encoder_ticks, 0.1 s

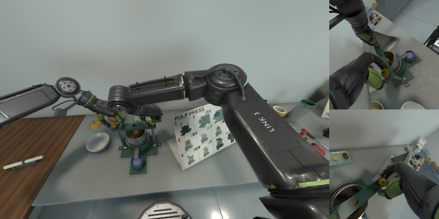R joints 102 -3 -101 87 82 -109 143, 454 28 224, 0 0 -100, 53 -85 0, 36, tips 15 21 125, 24 72 126, 6 73 125, -10 40 66, -22 40 59. L joints 94 58 -94 97 123 -67 -58, 452 204 219, 0 0 -100, 1 100 0, 36, tips 15 -21 124, 24 -73 125, 6 -72 125, -10 -40 66, -21 -39 59. Torso joints 448. Base. Camera 106 -3 623, 73 -6 -68, -8 -100 0
3214,2010,895,3032,2978,802,3680,36,15,21,125,24,72,126,6,73,125,-10,40,66,-22,40,59,3119,2703,980,3153,3443,1281,1392,36,15,-21,124,24,-73,125,6,-72,125,-10,-40,66,-21,-39,59,448,0,0,2048

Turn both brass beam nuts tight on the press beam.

3240,2084,877,3175,2878,928,3490,36,15,21,125,24,72,126,6,73,125,-10,40,66,-22,40,59,3162,2764,926,3271,3304,1432,1710,36,15,-22,124,24,-73,125,6,-73,126,-10,-40,66,-21,-39,59,450,0,0,2048
